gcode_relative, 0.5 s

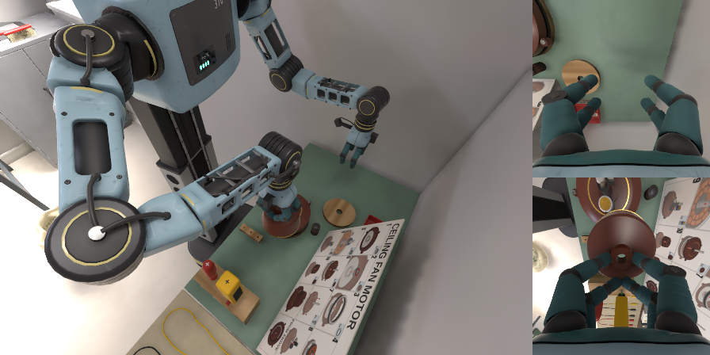R 355 -157 1022, 1 0 -100, 99 -14 1, 23, tips 18 -19 131, 19 20 131, -19 7 127, -19 -7 127. L 485 188 952, 0 0 -100, 18 98 0, 60, tips 18 38 131, 19 -39 131, -19 -38 131, -19 38 131. Base. Camera 475 -452 1583, -28 54 -79, 90 43 -2

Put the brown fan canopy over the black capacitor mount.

T1 G91 G1 X-9.6 Y76.9 Z3.7 A-0.2 B-0.3 C6.3 S8.1
T2 G91 G1 X0.3 Y1.4 Z-0.4 A0.0 B0.0 C0.0 S60.0
